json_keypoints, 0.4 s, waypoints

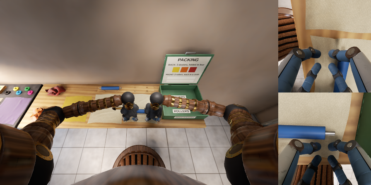R 429 -104 40, 0 0 -100, -71 -70 0, 32, tips 0 -26 179, 26 0 179, 0 25 178, -26 0 178. L 431 67 40, 0 0 -100, 71 70 0, 35, tips 0 28 179, 27 0 179, 0 -27 179, -28 0 179. Base. Head 0 56. Camera 107 0 873, 56 0 -83, 0 -100 0
{"right": {"points": [429.3, -104.3, 160.4, 447.8, -85.7, 40.4, 410.6, -122.3, 40.4], "thumb": [0.0, -26.5, 178.6], "index": [25.6, -0.1, 178.5], "middle": [-0.3, 25.3, 178.2], "ring": [-25.5, -0.1, 178.5]}, "left": {"points": [431.6, 66.7, 160.2, 450.9, 86.2, 40.2, 411.7, 47.5, 40.2], "thumb": [0.0, 27.5, 179.2], "index": [26.7, -0.2, 179.3], "middle": [-0.3, -27.2, 179.2], "ring": [-28.2, -0.1, 179.1]}, "base": [0.0, 0.0, 0.000], "head": [-0.001, 0.978]}

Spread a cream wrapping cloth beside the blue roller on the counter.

{"right": {"points": [431.2, -100.9, 183.8, 453.3, -78.9, 63.8, 408.7, -122.9, 63.8], "thumb": [0.0, -31.4, 178.6], "index": [31.4, -0.1, 178.5], "middle": [-0.3, 30.6, 178.1], "ring": [-31.5, -0.1, 178.4]}, "left": {"points": [431.7, 70.7, 183.8, 453.6, 93.1, 63.8, 409.0, 48.9, 63.8], "thumb": [0.0, 30.5, 179.2], "index": [30.8, -0.2, 179.2], "middle": [-0.3, -30.7, 179.2], "ring": [-30.2, 0.1, 178.9]}, "base": [0.2, -0.1, 0.000]}
